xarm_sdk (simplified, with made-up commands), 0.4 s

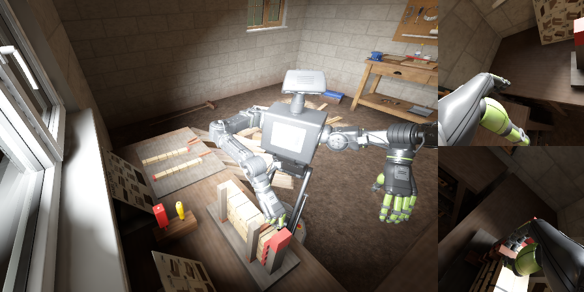R 534 105 230, 0 0 -100, 41 91 0, 12, tips 15 33 124, 23 60 126, 6 60 124, -10 42 56, -22 42 51. L 386 383 361, 0 0 -100, -97 -26 0, 96, tips 15 12 123, 21 -106 124, 4 -106 125, -13 -107 122, -28 -104 102. Base. Camera 996 199 896, -66 -46 -59, -55 83 -3
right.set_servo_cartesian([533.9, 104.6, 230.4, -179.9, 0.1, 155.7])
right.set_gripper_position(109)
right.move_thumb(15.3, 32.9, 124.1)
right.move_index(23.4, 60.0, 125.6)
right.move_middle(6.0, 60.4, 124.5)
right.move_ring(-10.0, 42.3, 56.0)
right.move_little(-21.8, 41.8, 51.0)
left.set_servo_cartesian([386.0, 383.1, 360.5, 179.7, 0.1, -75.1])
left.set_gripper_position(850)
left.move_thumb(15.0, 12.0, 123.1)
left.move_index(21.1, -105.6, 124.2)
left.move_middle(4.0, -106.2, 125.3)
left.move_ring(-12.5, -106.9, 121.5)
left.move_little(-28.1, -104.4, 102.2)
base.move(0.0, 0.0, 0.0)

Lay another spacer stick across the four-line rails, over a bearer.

right.set_servo_cartesian([534.2, 104.6, 230.1, -179.9, 0.0, 155.7])
right.set_gripper_position(180)
right.move_thumb(15.3, 28.9, 124.1)
right.move_index(23.4, 64.0, 125.6)
right.move_middle(6.0, 64.4, 124.5)
right.move_ring(-10.5, 41.8, 56.6)
right.move_little(-21.1, 41.0, 51.7)
left.set_servo_cartesian([386.2, 383.1, 360.5, 179.7, 0.1, -75.1])
base.move(0.1, 0.2, 0.0)
